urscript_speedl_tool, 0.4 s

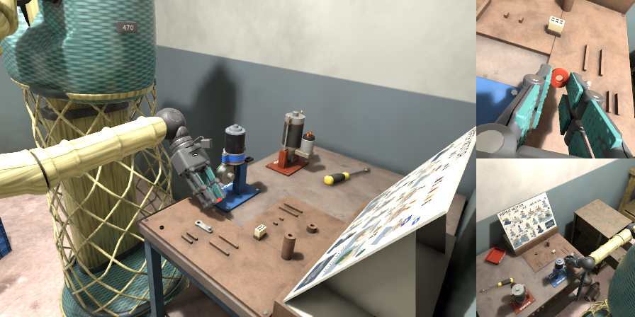R -41 435 657, 55 68 -48, -65 0 -76, 20. Base. Camera 490, 3 43 90, 100 -6 0

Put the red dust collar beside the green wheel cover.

speedl(in_tool([-0.121, -0.025, -0.156, 0.00, 1.07, 0.00]), a=5)
rq_move(255)
set_base([0.000, 0.000, 0.000])
